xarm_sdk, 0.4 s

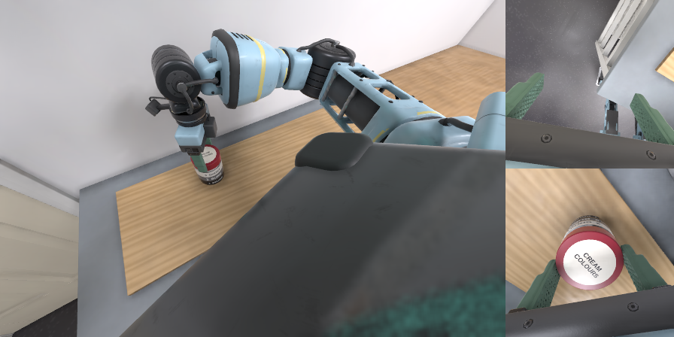R 478 -174 904, 0 0 -100, 69 -72 0, 76. L 360 318 998, -1 0 -100, 0 -100 0, 110. Base. Head -46 54. Camera 181 -52 1251, 41 -42 -81, -72 -70 0
right.set_servo_cartesian([477.5, -173.7, 904.0, -180.0, 0.2, 43.8])
right.set_gripper_position(590)
left.set_servo_cartesian([359.8, 318.0, 998.2, 179.9, 0.4, 0.0])
left.set_gripper_position(850)
base.move(0.0, 0.0, 0.0)
head.move(-45.8, 54.3)

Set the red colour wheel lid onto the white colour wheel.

right.set_servo_cartesian([477.7, -173.5, 899.9, -180.0, 0.1, 43.8])
right.set_gripper_position(525)
